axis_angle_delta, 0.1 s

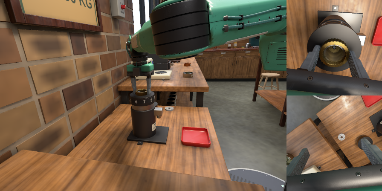R 424 19 467, 0 0 -100, 0 100 0, 110. L 547 375 225, 0 0 -100, -96 -27 0, 58. Camera 119 901 429, 59 -74 -32, -79 -61 -6

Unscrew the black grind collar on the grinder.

right position: 0.0 0.0 0.0; rotation: 0.59 -0.80 -0.10 0.1
left position: 0.0 0.0 0.1; rotation: -0.06 -0.69 0.72 0.9; gripper: 4.8
